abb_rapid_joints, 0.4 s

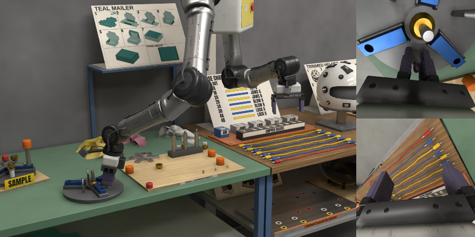R joints -3 -2 -139 106 3 -110 35, -253 0 221, -4 -4 -100, 96 26 -5, 94. L joints -13 38 -13 82 31 -51 26, 313 464 42, 20 6 -98, 30 -95 0, 16. Torso joints 603. Base. Camera -420 1914 672, 30 -92 -25, -95 -30 -2
T_ROB_R: MoveAbsJ [-3.5,-2.2,-139.3,106.3,3.1,-110.0,35.4], vmax, fine, tool0;
T_ROB_R: g_MoveTo 94.0;
T_ROB_L: MoveAbsJ [-13.2,38.4,-13.2,81.7,31.5,-51.3,26.3], vmax, fine, tool0;
T_ROB_L: g_MoveTo 16.2;
Set_torso [603.5];
Set_base [0.0,0.0,0.0];

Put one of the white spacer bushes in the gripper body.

T_ROB_L: MoveAbsJ [-13.3,38.6,-13.2,82.1,31.6,-51.6,26.4], vmax, fine, tool0;
T_ROB_L: g_MoveTo 26.7;
Set_base [0.1,0.1,0.0];
